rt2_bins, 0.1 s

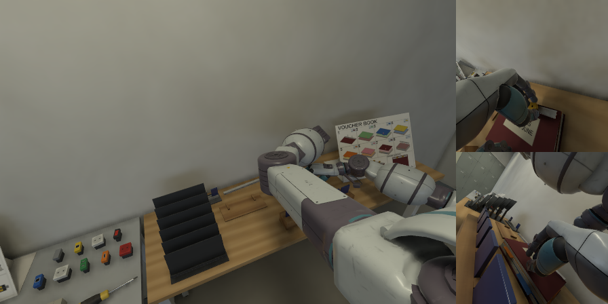R 733 -25 66, 25 53 -81, 34 74 58, 6, tips 21 45 153, 33 71 155, 9 72 154. L 855 -2 72, 0 1 -100, -50 -87 -1, 15, tips 22 -41 153, 34 -77 154, 9 -76 154. Base. Camera 10 429 822, 83 -11 -55, -20 -97 -10

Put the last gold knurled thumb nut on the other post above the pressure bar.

0 128 128 128 128 128 128 213 128 128 128 128 128 128 128 128 128 128 128 127 128 128 128 255 128 128 128 128 128 128 128 128 128 128 128 128
